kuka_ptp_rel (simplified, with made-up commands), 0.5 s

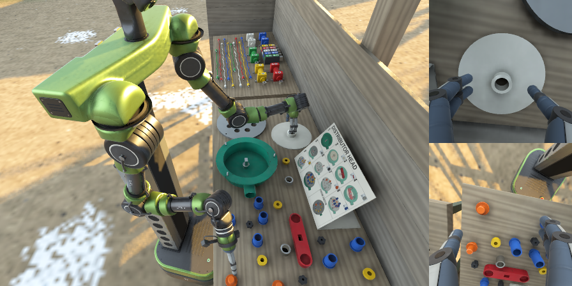R joints 2 -23 138 -33 -90 -130, 334 -288 984, 1 -1 -100, -52 85 -1, 126, tips 0 -75 146, 12 74 147, -12 74 147. L joints 27 25 72 -39 -89 -102, 540 531 912, 0 -1 -100, -28 96 -1, 93, tips 0 56 146, 12 -55 147, -12 -55 147. Torso joints 716. Base. Camera 427 -587 1888, -22 66 -72, 97 25 -7

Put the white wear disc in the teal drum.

L: PTP_REL {A1 0.14, A2 1.32, A3 -5.39, A4 -0.40, A5 3.29, A6 2.34}
L: GRIP(93.7)
